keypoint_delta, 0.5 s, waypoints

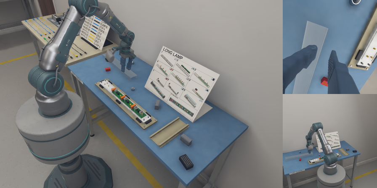R -117 778 1205, -12 99 -5, -77 -13 -63, 32. Base. Camera 853, 1 64 77, 100 -1 0

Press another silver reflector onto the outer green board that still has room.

R533524681508500495508502495 B500500500
